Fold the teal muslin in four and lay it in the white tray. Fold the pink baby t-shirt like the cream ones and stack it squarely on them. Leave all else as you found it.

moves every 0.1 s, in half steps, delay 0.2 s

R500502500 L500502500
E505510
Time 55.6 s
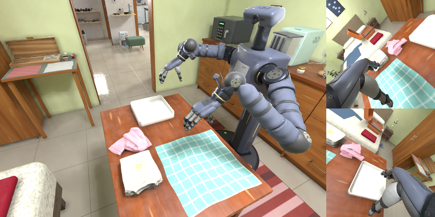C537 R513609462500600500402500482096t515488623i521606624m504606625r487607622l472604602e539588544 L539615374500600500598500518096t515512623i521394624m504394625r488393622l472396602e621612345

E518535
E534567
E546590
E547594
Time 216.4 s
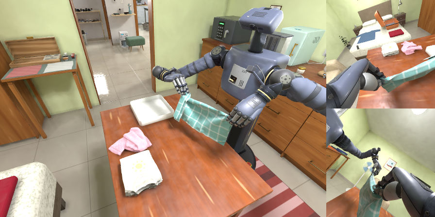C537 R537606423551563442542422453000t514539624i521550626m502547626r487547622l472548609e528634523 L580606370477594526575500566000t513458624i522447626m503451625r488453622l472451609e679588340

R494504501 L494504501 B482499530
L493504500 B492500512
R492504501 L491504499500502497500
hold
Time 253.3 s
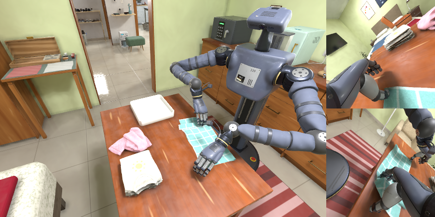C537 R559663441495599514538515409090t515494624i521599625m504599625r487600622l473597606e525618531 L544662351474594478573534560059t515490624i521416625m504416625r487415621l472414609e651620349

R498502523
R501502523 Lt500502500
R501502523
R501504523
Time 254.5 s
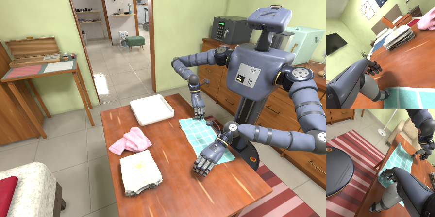C537 R558663455495599514538515409090t515494624i521599625m504599625r487600622l473597606e529614547 L544662351474594478573534560060t515491624i521416625m504416625r487415621l472414609e651620349

R497502515
R498502513
R499504509
hold
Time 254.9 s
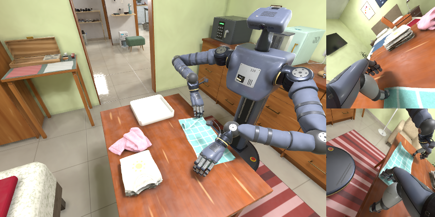C537 R557662459495599514538515409090t515494624i521599625m504599625r487600622l473597606e530613551 L544662351474594478573534560059t515490625i521416625m504416625r487415621l472414609e651619349

Lt501503499
hold
hold
R499492502
R498484503 Lt500503500
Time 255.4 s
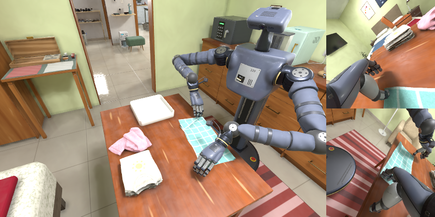C537 R557663460495599514538515409090t515494624i521599625m504599625r487600622l473597606e530613551 L544662351474594478573534560060t515491624i521416625m504416625r487415621l472414609e651620349

R493478503
R491478499
R485478490
R482480477
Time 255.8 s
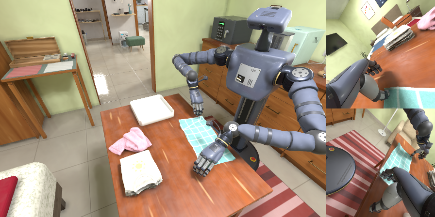C537 R556658460495599514538515409090t515494624i521599625m504599625r487600622l473597606e530611552 L544662351474594478573534560060t515491624i521416625m504416625r487415621l472414609e651620349

R477482467
R476484458 L500508500
R474488454499500502500
R472492453e482494456
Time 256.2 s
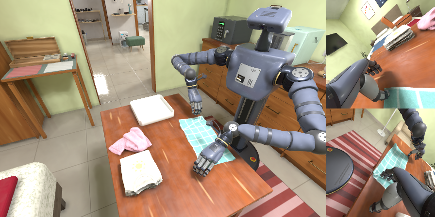C537 R551654454495599514538515409090t515494624i521599625m504599625r487600622l473597606e527611545 L544662351474594478573534560060t515491624i521416625m504416625r487415621l472414609e651620349

R472496456
R474500457 L500506500
R472506456 Lt500502501
R469508454
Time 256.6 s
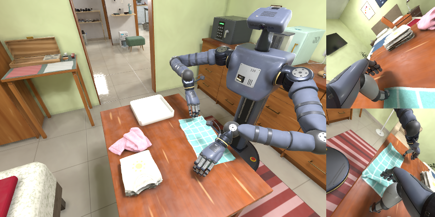C537 R546652444494599514538515409090t515494624i521599625m504599625r487600622l473597606e524611536 L544662351474594478573534560060t515491624i521416625m504416625r487415621l472414609e651620349

R469508454
R469510454
R471514458
R477516464
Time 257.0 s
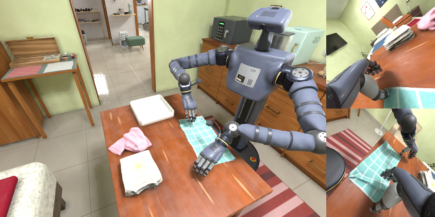C537 R540653434494599514538515409090t515494624i521599625m504599625r487600622l473597606e523613527 L544662351474594478573534560060t515491625i521416625m504416625r487415621l472414609e651619349

R484518474 Lt500502499
R490520483
R491528491
R495532497
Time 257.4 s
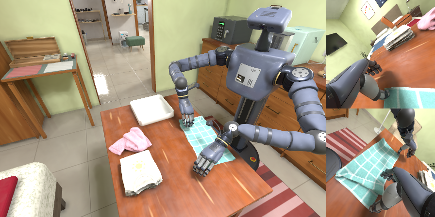C537 R536657429494599514538515409090t515494624i521599625m504599625r487600622l473597606e523614521 L544662351474594478573534560060t515491624i521416625m504416625r487415621l472414609e651620349

R498530499
R501522498 Lt501502500
R500512500
hold
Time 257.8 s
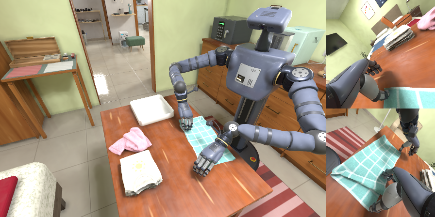C537 R535662428494599514538515409090t515494624i521599625m504599625r487600622l473597606e524617521 L544662351474594478573534560060t515491624i521416625m504416625r487415621l472414609e651620349

hold
L500508500
hold
R498504503 L500506500
R497504508
R496502512 Lt500502501
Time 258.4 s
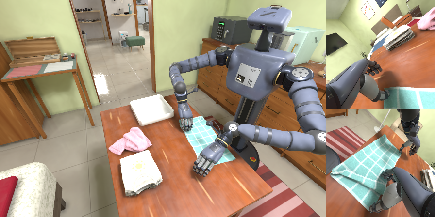C537 R535662428494599514538515409090t515494624i521599625m504599625r487600622l473597606e524617522 L544662351474594478573534560060t515491624i521416625m504416625r487415621l472414609e651620349

R494502515
R491502520 L500508500
R489504522 L500508500
R491504523
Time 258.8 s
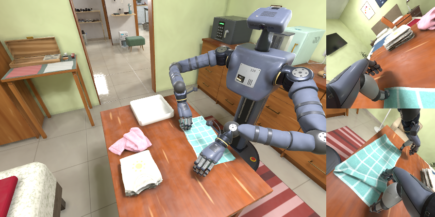C537 R534663431494599513538515409090t515494624i521599625m504599625r487600622l473597606e524617525 L544662351474594478573534560060t515491625i521416625m504416625r487415621l472414609e651620349

R491504523501500498500
R492502521
R492502521
R491502523e501488523 Lt501502499
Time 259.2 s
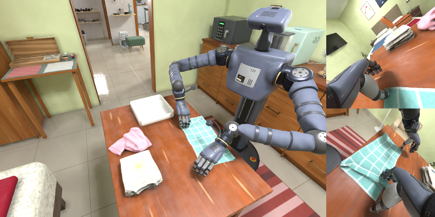C537 R532663436495599514538515409090t515494624i521599625m504599625r487600622l473597606e524616530 L544662351474594478573534560060t515491625i521416625m504416625r487415621l472414609e651620349

R491502523e500482524
R492502521e501488523
R492502521
R493504524
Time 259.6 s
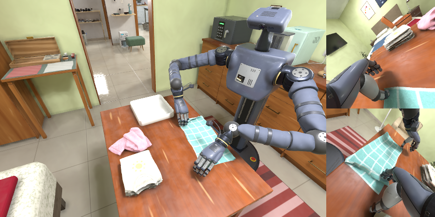C537 R530663441495599514538515409090t515494624i521599625m504599625r487600622l473597606e525614535 L544662351474594478573534560060t515491624i521416625m504416625r487415621l472414609e651620349

R493502524
R494502523
R494502523
R493504524 Lt501502501
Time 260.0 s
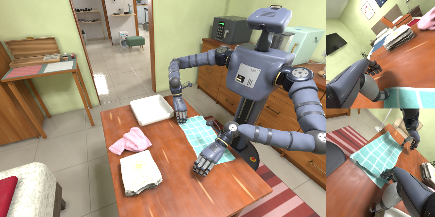C537 R529663446495599514538515409090t515494624i521599625m504599625r487600622l473597606e526614539 L544662351474594478573534560060t515491624i521416625m504416625r487415621l472414609e651620349

R494504523
R493504520
R494504518i501499500
R495504514
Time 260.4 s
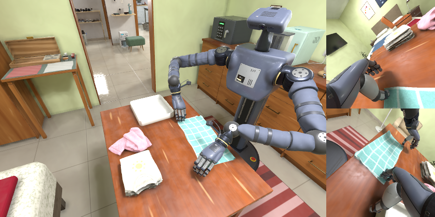C537 R528663451494599514538515409090t515494624i521600625m504599625r487600622l473597606e527613544 L544662351474594478573534560060t515491625i521416625m504416625r487415621l472414609e651620349

R497502508
Ri500501500
hold
hold
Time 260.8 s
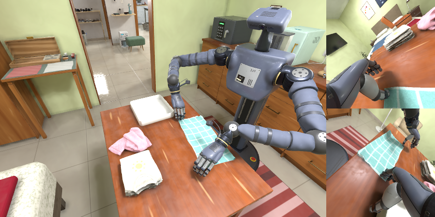C537 R527663453495599514538515409089t515494624i521599625m504599625r487600622l473597606e528612546 L544662351474594478573534560060t515491625i521416625m504416625r487415621l472414609e651620349

R499498504t500509500i500490500m500492500r500492500l500492503 L500500500t500499500i500501500m500501500r500507500l500506500
R499494509t500513500i500487500m500488500r500488500l500488503 L500490500499500502500t500491499i500505500m500503500
R499486509t500512500i500488500m500488500r500488500l500493502 L501478498t500497500i500502500m500501500r500504500l500503500
R499482509t500501500i500499500m500499500 L501470498499504502500t500489499i500507500m500504500r500503500l500502500
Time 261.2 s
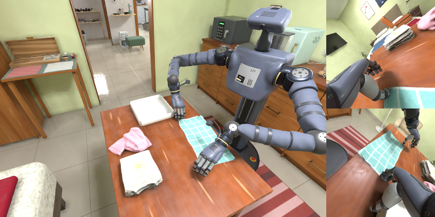C537 R527662454495599514538515409074t515502624i521591625m504592625r487593622l473588610e528612547 L544661351474594478573534560057t515489625i521417625m504417625r487420621l472419609e652619349

R498480506497502500500t500510500i500494500m500497500r500493500l499500499 L501468498501512498500t500503500i500499500m501500500r500496500l500496500
R500480503t500503500i500496500m500496500r500497500l499504499 L503472500503522495500
R500480500497500498500t500504500i500495500r500497500l499503498 L504474501502526494500m500498500
R500478500t500504500i500497500m500499500l499503498 L506474499500526493500
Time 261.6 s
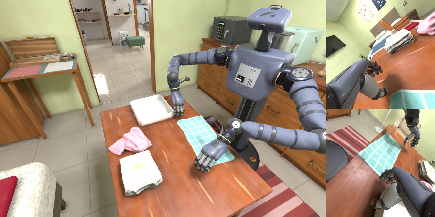C537 R526657455494599513537514408059t515511625i521584625m504586625r487583622l473582611e528610548 L545655351474595481578532553052t515486624i521419625m504418625r487418621l472416609e654616348

R500478500498500499500t501517498i500491499m500497499l499501498 L507478500503526492500e516458487
R500480500497500500500t500505500i500497500m500498500 L508478499503526492500e518460488
R500480497496500499500t500495500i500503500l500498499 L512480501503526492500e519468491
R500480497497500498500l500501499 L513480502503526492500e517472493
